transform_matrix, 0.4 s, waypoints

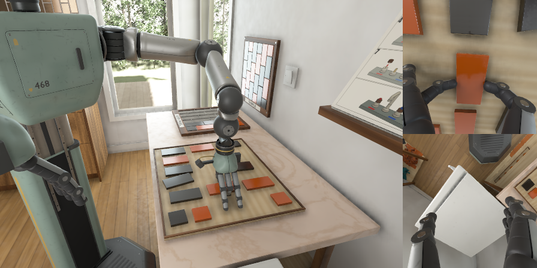R 469 -291 290, 0 0 -100, 0 100 0, 126, tips 0 -75 145, 23 74 147, 0 74 147, -23 74 147. L 535 219 13, 0 0 -100, -68 73 0, 45, tips 0 33 131, 23 -98 133, 0 -30 132, -23 -100 132. Base. Camera 782 -355 520, -45 78 -44, 87 50 0
right matrix: -1.000 0.001 -0.002 0.469 0.001 1.000 0.001 -0.291 0.002 0.001 -1.000 0.290; gripper: 0.126; thumb: 0.000 -0.075 0.145; index: 0.023 0.074 0.147; middle: 0.000 0.074 0.147; ring: -0.023 0.074 0.147
left matrix: -0.731 -0.682 0.002 0.535 -0.682 0.731 -0.002 0.219 0.000 -0.002 -1.000 0.013; gripper: 0.045; thumb: 0.000 0.033 0.131; index: 0.023 -0.098 0.133; middle: 0.000 -0.030 0.132; ring: -0.023 -0.100 0.132
base: 0.000 0.000 0.000

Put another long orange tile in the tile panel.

right matrix: -1.000 0.001 -0.001 0.469 0.001 1.000 0.000 -0.291 0.001 0.000 -1.000 0.290
left matrix: -0.731 -0.682 0.001 0.535 -0.682 0.731 -0.001 0.219 0.000 -0.002 -1.000 0.019; gripper: 0.028; thumb: 0.000 0.029 0.128; index: 0.023 -0.095 0.135; middle: 0.000 -0.025 0.129; ring: -0.023 -0.098 0.133
